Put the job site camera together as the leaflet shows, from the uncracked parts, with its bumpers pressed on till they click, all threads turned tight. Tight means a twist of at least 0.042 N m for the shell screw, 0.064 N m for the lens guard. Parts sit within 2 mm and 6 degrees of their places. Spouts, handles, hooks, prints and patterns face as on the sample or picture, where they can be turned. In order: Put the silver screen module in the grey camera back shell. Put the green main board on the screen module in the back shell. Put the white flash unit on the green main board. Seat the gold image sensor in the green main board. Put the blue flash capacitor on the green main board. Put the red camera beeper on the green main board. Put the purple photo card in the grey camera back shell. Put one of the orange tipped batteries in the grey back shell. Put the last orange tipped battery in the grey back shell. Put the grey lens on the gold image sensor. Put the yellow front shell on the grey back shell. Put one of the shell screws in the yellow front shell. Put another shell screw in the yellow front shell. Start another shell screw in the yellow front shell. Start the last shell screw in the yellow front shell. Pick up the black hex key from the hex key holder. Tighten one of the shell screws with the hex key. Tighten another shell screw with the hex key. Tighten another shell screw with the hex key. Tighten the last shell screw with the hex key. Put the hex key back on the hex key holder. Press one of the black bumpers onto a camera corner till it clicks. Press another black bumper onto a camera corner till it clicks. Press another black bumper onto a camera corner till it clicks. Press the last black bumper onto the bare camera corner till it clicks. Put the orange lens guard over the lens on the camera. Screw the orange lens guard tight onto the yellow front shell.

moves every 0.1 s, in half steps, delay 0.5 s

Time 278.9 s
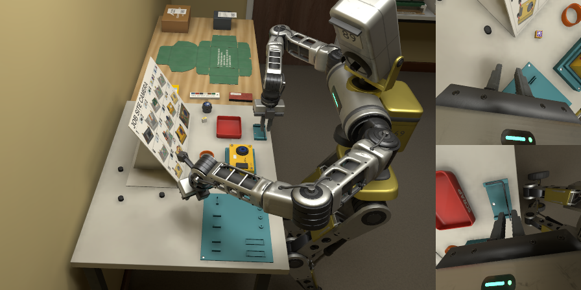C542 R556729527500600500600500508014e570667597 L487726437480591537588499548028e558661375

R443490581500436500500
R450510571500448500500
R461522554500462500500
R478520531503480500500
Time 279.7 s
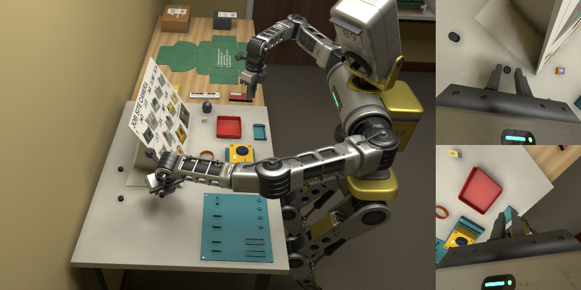C542 R540710549500600499556501583014e585660606 L464733447480591537588500548028e542670404

R500500500 L499510501
L500518503
L499522504
L497522503
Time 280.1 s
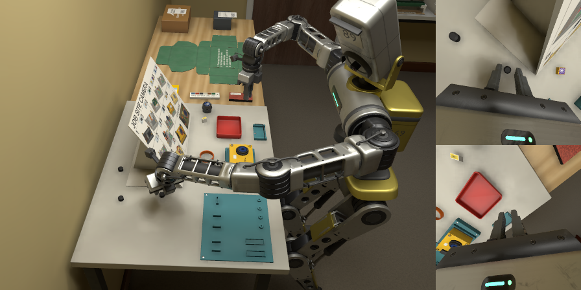C542 R538712552500600500552500586014e586661606 L464733447480591537588500548028e542670404

L500516503
hold
hold
hold
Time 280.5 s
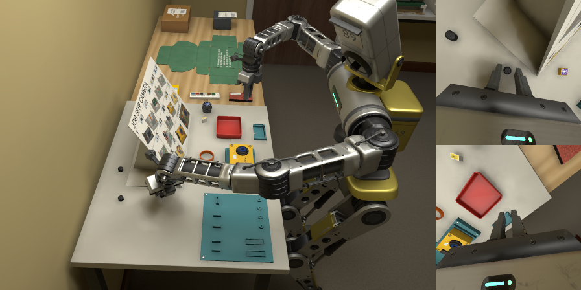C542 R538712552500600500552500586014e585661606 L464735447480591537588500548028e542671405

hold
L500500500500500500472
hold
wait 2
L500494500
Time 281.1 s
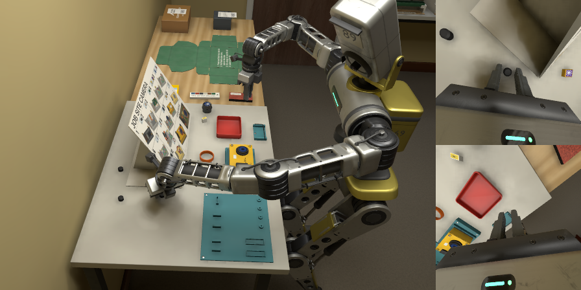C542 R538712552500600500552500586014e585661606 L464739448480591537588500548028e542673406

L500482500
L513474493
L539476482e523470433
L566482486e536464415
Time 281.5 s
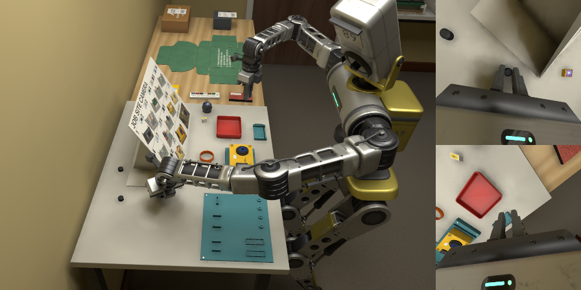C542 R538712552500600500552500586014e585661606 L464739448480591537588500548017e542673406

L588482510501498499500e538464420
L594480530501488499500e534462436
L595482537500472500500e530456451
L594480535500460500500e526452467
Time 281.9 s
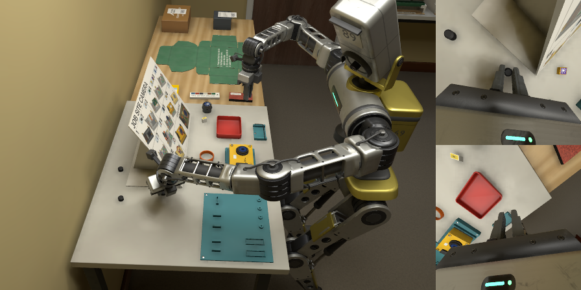C542 R538712552500600500552500586014e585661606 L466735447480591537588500548017e542671403

Re501500501 L592478534501454499500e520454480
L590474531501450496500
L590468531500448497500
L592472528500446497500
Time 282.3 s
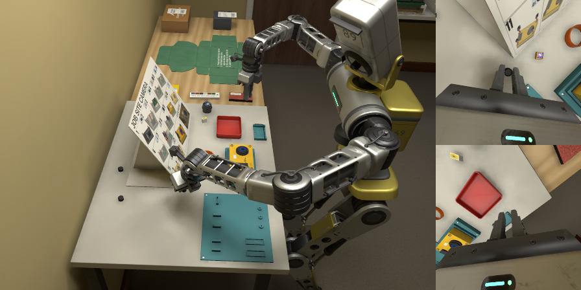C542 R538712552500600500552500586014e585660606 L484731449476591535584501555017e550663387

L592470528501444499500
L592474528501446499500
L594486530500448500500e467482560
L585500530500456500500e463488570
